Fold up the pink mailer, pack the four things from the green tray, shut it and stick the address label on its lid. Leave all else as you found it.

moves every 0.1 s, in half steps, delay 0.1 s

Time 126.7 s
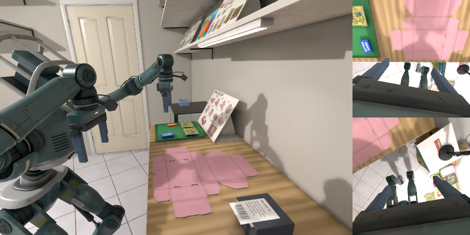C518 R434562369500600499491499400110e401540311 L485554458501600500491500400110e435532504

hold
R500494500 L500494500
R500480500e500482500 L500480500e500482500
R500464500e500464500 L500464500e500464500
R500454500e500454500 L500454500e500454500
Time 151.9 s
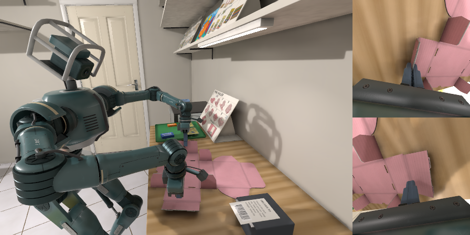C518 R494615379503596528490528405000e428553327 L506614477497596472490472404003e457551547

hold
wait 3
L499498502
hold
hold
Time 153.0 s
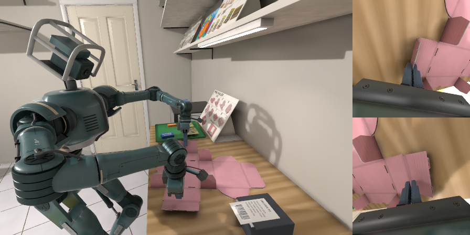C518 R494614379503596529490529405008e428553326 L505614477497596472490472404002e457551547

R501484476513500500520
R501486471516500499500
R501492466518500499511
R499508467521500498500
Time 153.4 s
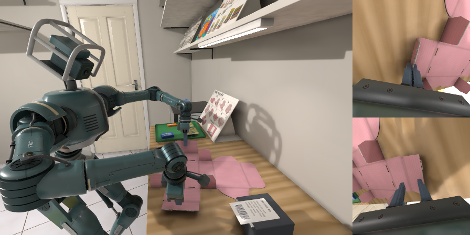C518 R495612373504592538491539408037e424553324 L505614477497596472490472404002e457551547

R499524472525500496500
R500540493521500498500
R502542514514500498500
R503528527506500499500
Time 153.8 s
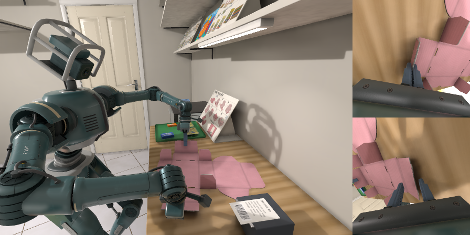C518 R494618370505585553491553416040e420558321 L505614477497596472490472404002e457551547

R501508528497500500494
R502494524487500500500
R501486518479500502486
R501484518473498503500
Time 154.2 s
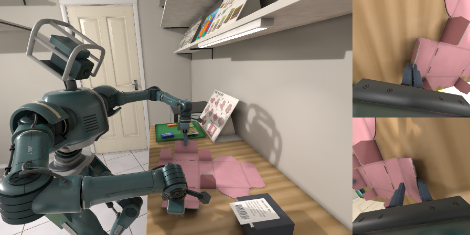C518 R495619375505587549491549413029e422559323 L505614477497596473490472404002e457551547

R501488516472500504484
R501490516475500504500e527472517
R501490518479500502485
R500492513 L501500498
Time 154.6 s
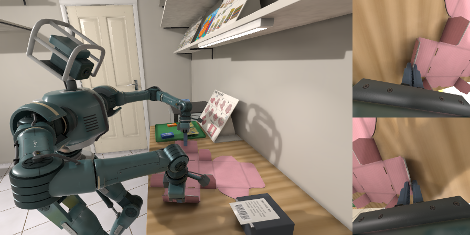C518 R495616378503595531491531405006e427554326 L505614477497596473490472404002e457551547

hold
R500502497499500502500
hold
hold
hold
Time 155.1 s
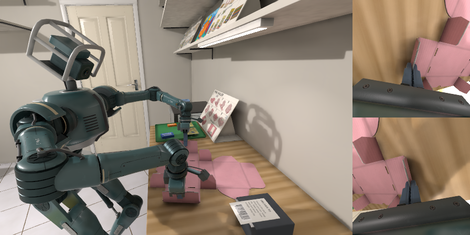C518 R495615379503596528491528405002e429552327 L506614477497596472490472405002e457551547

R500492500492500501500 L501492498508500499500
R499482504486500502500 L502480494514498498500
R501472508483500503500 L501470488517498497500
R499464514482500504500 L502462484517500497500
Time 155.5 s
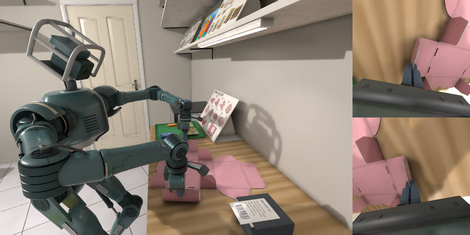C518 R495613380502598522491522403002e430551328 L506611476498598478490478403002e458549546

R501456526480500503500 L501456476520500497500
R503454537480500503500 L498454466520498497500
R503456547482498504500 L496456455518498496500
R502462554485498504500 L496460448515500496500
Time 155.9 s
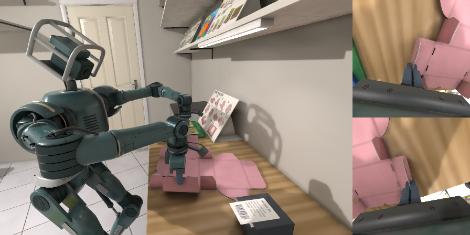C518 R496603385501600505490505401002e436544334 L505602471499600495490495401002e463543537

R503472557488500503500 L496470445512500497500
R503478557489500502500 L496476445511500498500e519474437
R502488551490498503500 L496486452510500497500
R502494541493498502500 L497492463507498498500
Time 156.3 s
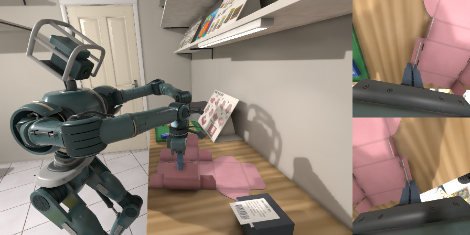C518 R497597396500600493490493401002e444539344 L504596460501600506490506401002e468537524

R501500526 L499498477
R498502509504498501500
R497506488513498500500 L502502514490498500500
R495510466523500499500 L505506536477498501500
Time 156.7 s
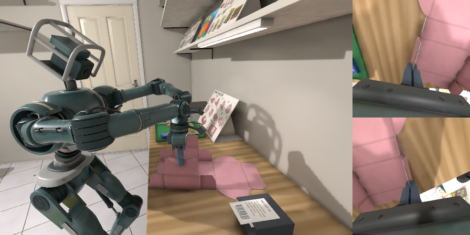C518 R497596399500600492490492401002e446538349 L504595456501600508490508401002e469536518

R495518446538500499500 L507516555460498503500
R494526438552498496500 L506524562450498503500
R494534441555500496500e425548417 L506530559448498504500
R494534451550500497528 L504530548452498504528e446546587
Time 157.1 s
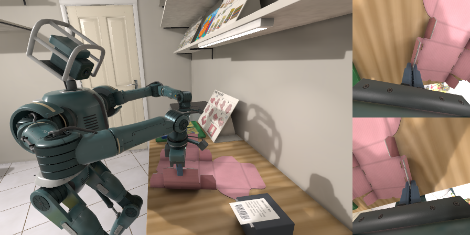C518 R496600387503598522491522403002e436544334 L505599468498598478490478403002e463543538

R497522470528500499500 L504520528470498503500e467524548
R500506490508500499500e488510489 L501506508
hold
hold
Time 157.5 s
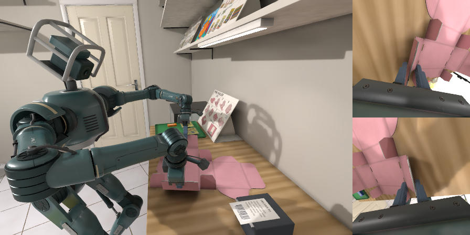C518 R495604382504592539492539408027e427550326 L505602473496592461491461408027e456549549

hold
R501496498 L502498501
R500474487 L501482508
R495450479500504503504 L502462514
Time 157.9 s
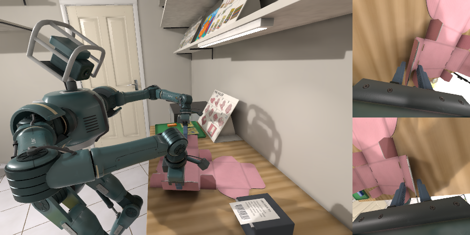C518 R495603382504592539491539408030e427550326 L506602473496592461491461408030e456549549

R484442488497518508500 L500448507505500496503
R472452504493534512510 L498450493511500496509
R465474524491548518500 L492470464520500493500
R461490536491558523508 L488494439527498490509e536464445
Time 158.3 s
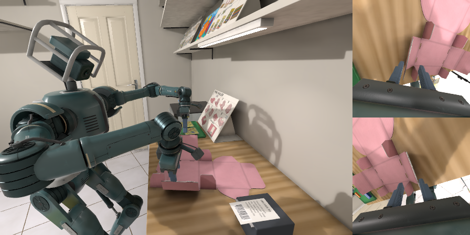C518 R491592381505594535472535410040e424546324 L505592474499594466491466406039e456545549

R461500539492562524500 L486518428527498490500
R463506537492562521510 L488534429523498489509
R467514538494562518500 L488548432518498489500
R471518536495564516512 L488552432516500489509
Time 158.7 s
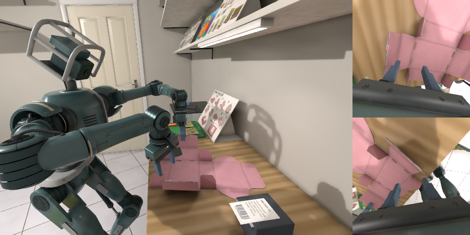C518 R483592389504596527431522431058e425542324 L502596458507599485490486402057e464540535

R472526534497566518500 L488556432514500491500
R473528533497566518513e513490512 L490556436514498491506
R473530533495566516500 L490562443512498491500
R475528531497564515510 L494566454508500493500
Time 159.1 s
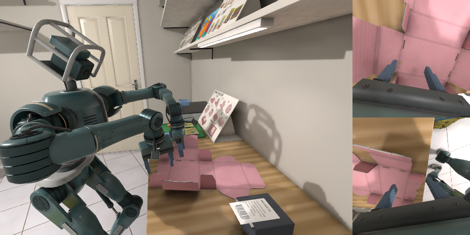C518 R477598397504598522404510473080e427540326 L500609444514599496490498400072e470542519

R477534528498558513500 L498564469502500494500
R479542525496550512500 L500558483
R488554516498534509500 L500544493
R494566511499520504500 L500534497
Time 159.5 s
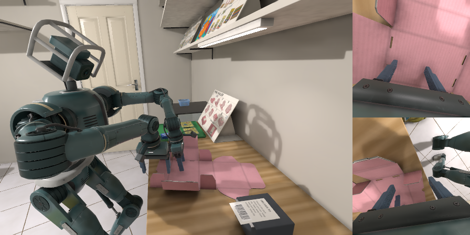C518 R472606403503598517401501513088e431541329 L500622438517599499491500400072e472549510

R499562502 L500524500
R504550501500502500503 L500530500
R517528497
R527510497499500502500
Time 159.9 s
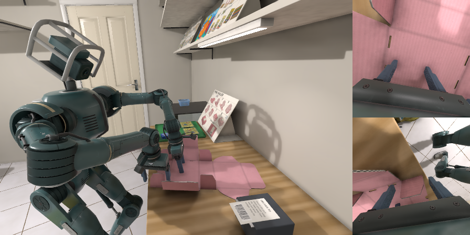C518 R472618403503599517402500518091e433546331 L500623438518598498490500400071e472550509

R527500497
R518498499 L500530500
R514492498498500499500
R517486497
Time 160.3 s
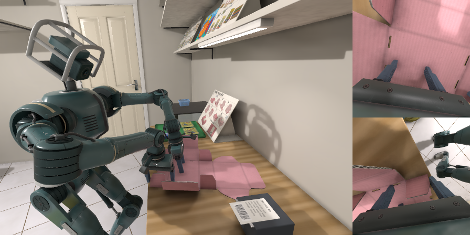C518 R476618403502599516402499518091e435547333 L500623438518598498490500400071e472550509

R520482497497500500500e505480506
R522480497497500500500e509478512
R525482496496500499500e509484512
R528482496496502499500e510492513
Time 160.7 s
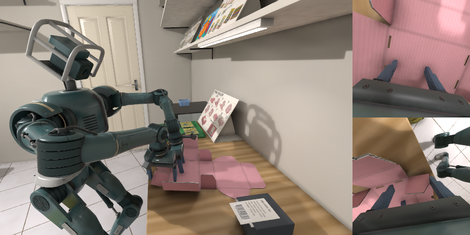C518 R479614403502599514402499518091e436544334 L500623437518598498491500400071e472550509

R532480497496502499500
R537482497 L499530502502502501500
R540484497497500498500
R544488495496500499500
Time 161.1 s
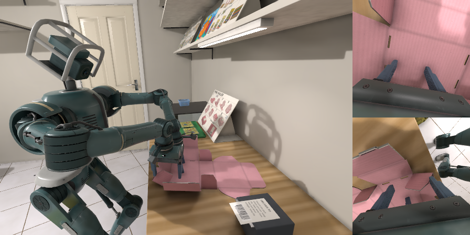C518 R484610402501599511402499518092e438542337 L500623437518598498491500400071e472550509

R545498493496500502500
R545506493498502503500
R545514493501502506500
R544522495501500508500
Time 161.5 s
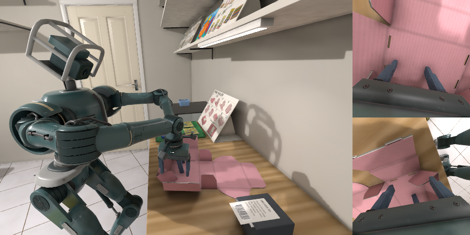C518 R492608401497599510402496518091e442542342 L500623437519598498491500400071e472550509

R539526494500500507500
R534528495501500506500
R524528495500500503500
R515526496499500502500
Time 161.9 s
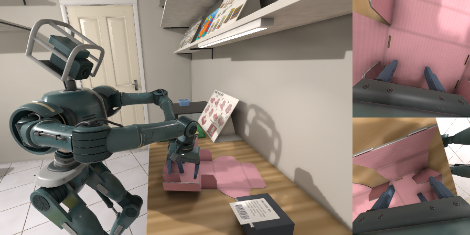C518 R499610401490599512402488518091e446545347 L500623437519598498491500400071e472550509

hold
R502520497
hold
hold
R498494499499496494500
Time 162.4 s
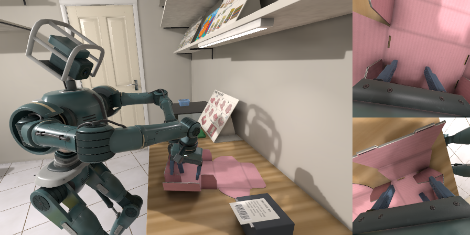C518 R500610401489599512403487518090e447546349 L500623437519598498491500400071e472550509

R499472502501492488500
R519456501504488481500
R543460499505488476500
R572486493502490474500
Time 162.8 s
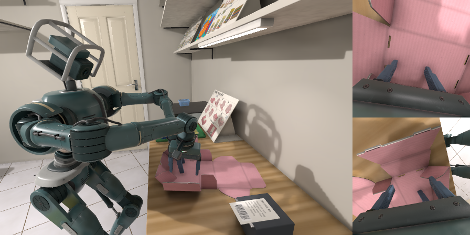C518 R501605401496599513401494512091e446543347 L500623437518598498491500400071e472550509

R594514490499490472500
R587534490498492476500
R569546491499494482500
R542556494500496490500
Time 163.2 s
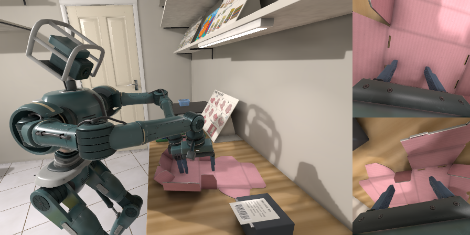C518 R518605399513598513401513505091e448545351 L500623437518598498491500400071e472550509

R520564497501496496500e506526509
R507560498
R501546498
R487528500500500503500
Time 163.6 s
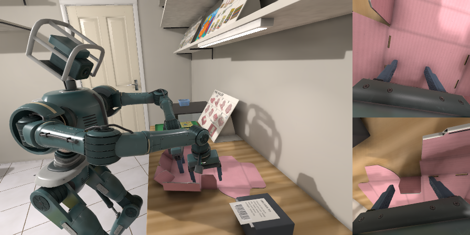C518 R523617399518597514402518502091e450551353 L500623437518598498491500400071e472550509

R477510501499500504500
R480500500499500504500
R482502501
R482498504498498509500
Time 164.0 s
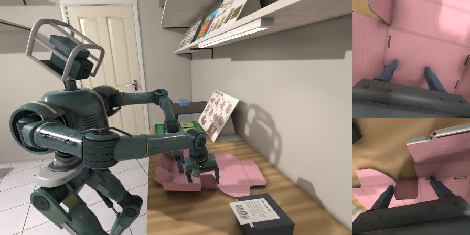C518 R520619399517598514402517502092e449551351 L500623437518598498491500400071e472550509

R480492503500498513500
R479486505499498514500
R478484503499498514500
R475484504499498514500
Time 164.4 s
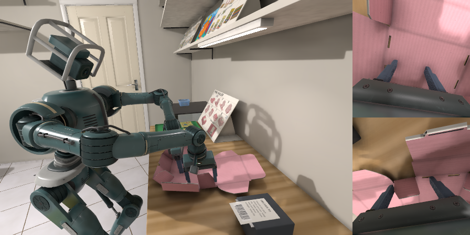C518 R517616399513598513401513502092e448549351 L500623437518598498490500401071e472550509

R472484504501498516503
R466484505500498517500
R462484504500498520506
R456486505499500524500
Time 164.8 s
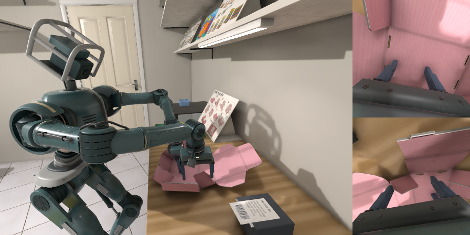C518 R513611399505599513400505502097e448547351 L500623437518598498490500401071e472550509

R454488506499502529504
R452492507500502530500
R452496507500504530504
R455504507499506524500
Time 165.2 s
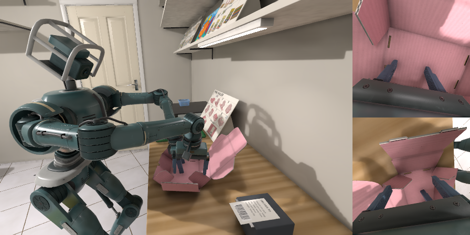C518 R504606400491599513401490503105e448545351 L500623437518598498490500401071e472550509

R456512505501506518500
R462518504501504516500
R470520503
R482524501502502501500
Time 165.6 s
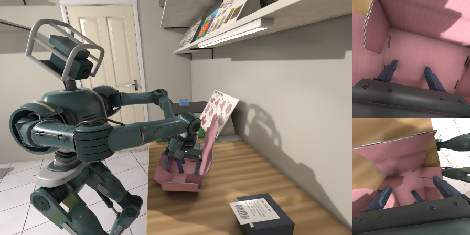C518 R496605402481597514402480507109e447545349 L500623437518598498490500401071e472550509

R493526500503502492486
R504526498503502492500
R508524499501502496474
R510526497498500496500
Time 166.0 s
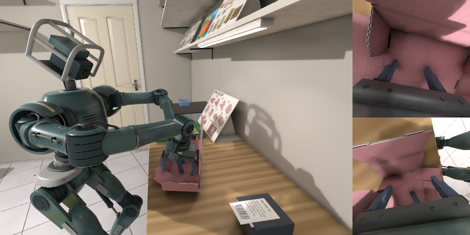C518 R494607402488598517401486508098e444545345 L500623437518598498490500401071e472550509

R510528497498500496477
R511532496496500492500
R510534497495500486483e493502490 L501526506500498503497
R507534498496502482500e489500484 L501500506496498502500
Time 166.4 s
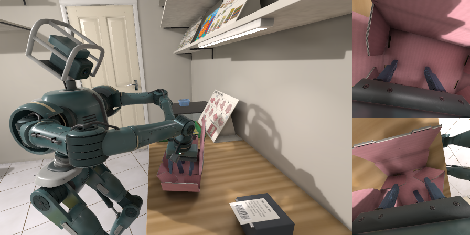C518 R497608402493598517401491509065e445546345 L500623437518598498490500401071e472550509

R505534496497502480491e491504486 L502464511490500503489
R502536497496500482500e489508484 L503416517484500505500
R501534496495500486500e493506490 L507384525481500506488
L510394547484502505500
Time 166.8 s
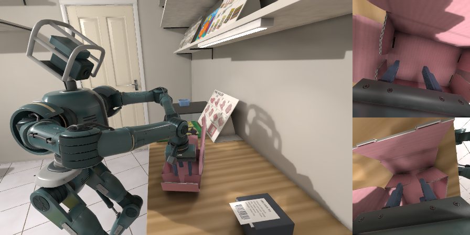C518 R500609402509598516401507511045e442544341 L500614439516598491490493401060e471547515

R494534495 L514416572488502509483
L519434596492500511500e463478587
R492534497498498503503 L519454609490502513486e456492590
R495534504494500501500 L519474616485502514500e449512592
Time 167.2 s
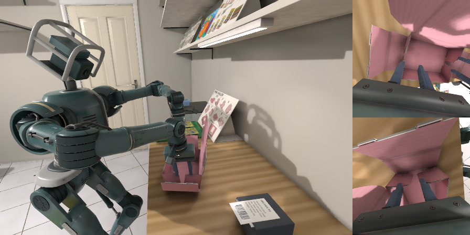C518 R500609402513598515401511511045e442544341 L502594454511598481490482402035e465540533

R494536511490500500504 L520494617477502515495e445528588
R495538516490500500500 L519514606469502515500e441534580
R494538515492500501500 L516530589463502513496
R491536506 L509546552457502511500
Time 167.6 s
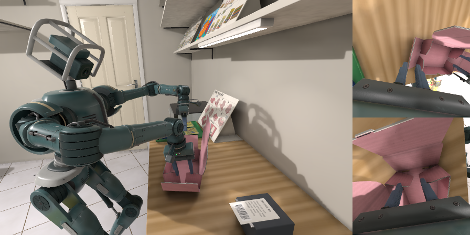C518 R501610405517598512402516511048e443543343 L506591479500594465490465407021e453544552

L505556514457500508500
L502554491466500505500
L501544486473500503500
R489532494 L501526488
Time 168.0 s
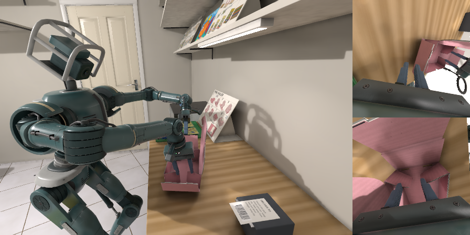C518 R501610406518598511402517511048e444543344 L507602485494579439493438422017e446554559

hold
L501500496500500500500
hold
L501502496500500500503
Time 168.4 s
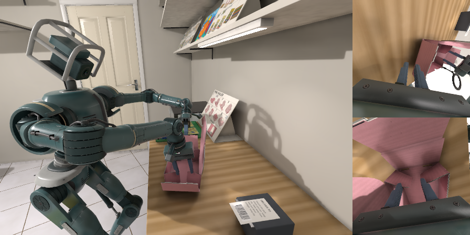C518 R501610406518598511402517511048e444543344 L507605484494575434493433426017e446557559

L499506477
L498506456499500502510
L498496446492500501500
L496486445486500502518
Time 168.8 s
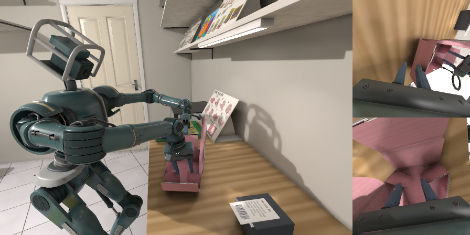C518 R501610407519598511402517511048e444543344 L506605479494574433493433426029e448558557

L497488440483500503500
L498494436482500501521e515510483
L496504435484500501500
L494512434486500502500
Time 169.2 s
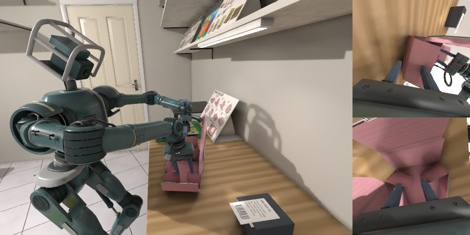C518 R501610407519598511402517511048e444543344 L505603466493566425494424435055e450560554

L494516434492500501500
L496516438501500498500
L496518458528500499500
L500518480554500495494
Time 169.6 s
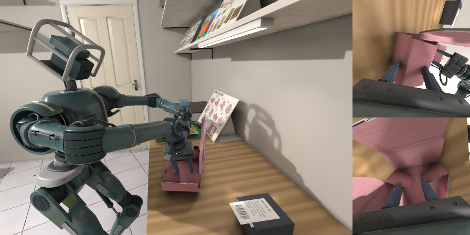C518 R501610407519598511402517511048e444543344 L504606452493561421494421439060e455563548

Re502510501 L506518492564498488500e542424446
Re502510501 L511518496563494479500e538424441
L516520499559492474495e533432435
L519522501557492470500
